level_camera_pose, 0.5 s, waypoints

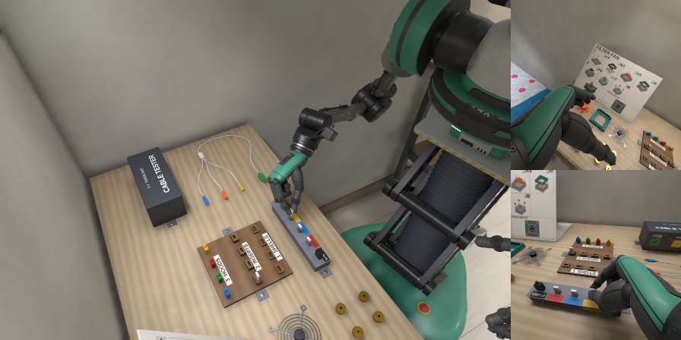R 70 681 514, 16 80 -58, -94 -5 -33, 0, tips 16 42 123, 17 54 125, 6 45 64, -10 43 56, -22 41 51. L 308 453 218, -77 60 24, 26 -4 96, 96, tips 15 12 123, 21 -106 124, 4 -106 125, -13 -107 122, -28 -104 102. Base. Camera 737, -2 73 69, 100 2 0
R518670379516580442406495467000t500500500i500500500m500500500r500500500l500500500 L577613305423560524526496596096t500500500i500500500m500500500r500500500l500500500 B500500500

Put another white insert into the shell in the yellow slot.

R518673379517580443406496467000t505538477i509460472m500500499
